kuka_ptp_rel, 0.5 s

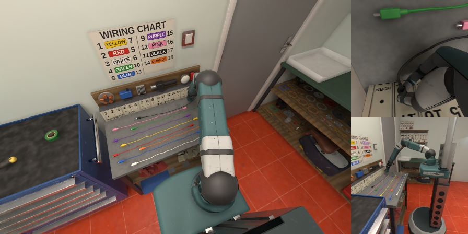R joints 17 64 79 0 -149, 743 -245 50, 76 -57 -32, -4 45 -89, 0, tips 15 37 124, 17 58 125, 7 45 63. Torso joints 705. Base. Camera 9 149 828, 57 -19 -80, -32 -95 0

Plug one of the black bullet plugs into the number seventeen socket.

PTP_REL {A1 -0.27, A2 1.45, A3 -3.49, A4 2.02, A5 0.50}
